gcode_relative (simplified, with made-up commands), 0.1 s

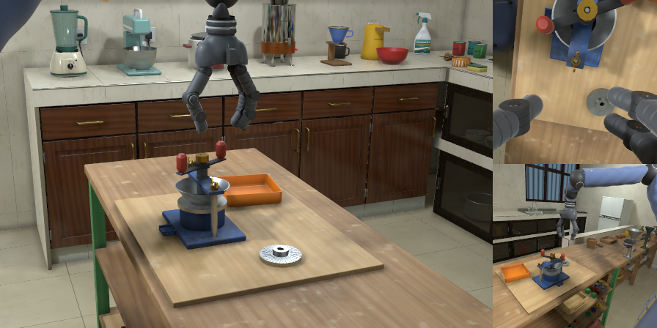R 713 -158 299, 0 0 -100, 100 8 0, 65, tips 0 -45 177, 15 43 178, -15 43 178. Base. Camera 207 -1338 616, 41 86 -30, 90 -43 2

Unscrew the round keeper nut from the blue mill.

G91 G1 X1.2 Y21.7 Z-5.6 A0.0 B0.0 C-0.7 S64.9
